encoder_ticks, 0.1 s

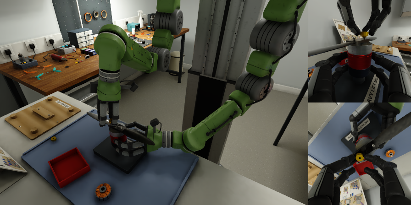R joints -7 -9 39 93 108 152 65, 482 -182 166, 16 -11 -98, 58 81 0, 23, tips 19 -19 146, 18 20 147, -18 19 146, -18 -19 147. L joints -27 0 -8 76 132 -44 -25, 466 -147 86, 51 -86 0, -86 -51 0, 49, tips 19 32 146, 18 -33 146, -18 -34 146, -18 33 146. Torso joints 836. Base. Camera 784 212 549, -69 -46 -56, -56 83 0
1968,1941,2495,3106,3279,3776,2792,23,19,-19,146,18,20,147,-18,19,146,-18,-19,147,1744,2051,1962,2911,3545,1543,1764,49,19,32,146,18,-33,146,-18,-34,146,-18,33,146,836,0,0,2048

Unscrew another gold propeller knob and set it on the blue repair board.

1953,1918,2590,2997,3197,3824,3081,23,19,-19,147,18,19,147,-18,18,146,-18,-19,147,1744,2057,1952,2912,3550,1540,1760,34,19,-1,133,17,14,125,-19,14,123,-19,-13,125,837,0,0,2048
